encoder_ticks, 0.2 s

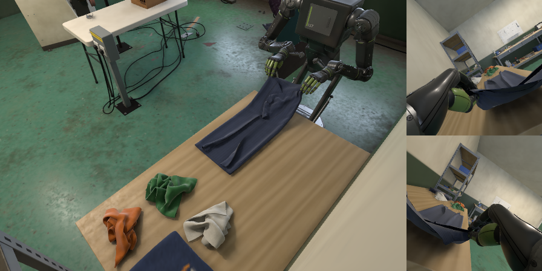R joints 14 21 -54 128 -40 -67 63, 452 -37 952, 68 14 -71, 72 -2 69, 0, tips 15 41 125, 22 53 126, 4 50 125, -12 47 122, -28 49 109. L joints -12 18 -10 135 -6 -40 26, 451 173 954, 69 -15 -71, -72 1 -70, 0, tips 17 -47 121, 21 -58 125, 4 -55 125, -13 -52 122, -28 -54 109. Torso joints 437. Base. Camera 1560 608 1849, -42 -50 -76, -73 69 -5
2204,2292,1439,3501,1588,1283,2770,0,15,41,125,22,53,126,4,50,125,-12,47,122,-28,49,109,1910,2250,1936,3587,1978,1594,2346,0,17,-47,121,21,-58,125,4,-55,125,-13,-52,122,-28,-54,109,437,0,0,2048

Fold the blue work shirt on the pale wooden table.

2286,2254,1485,3538,1753,1169,2662,0,19,76,106,19,31,116,5,40,120,-12,47,122,-27,49,109,2040,2278,1928,3627,2065,1375,2341,0,19,-69,109,20,-41,118,5,-45,120,-13,-52,122,-28,-54,109,437,0,0,2048
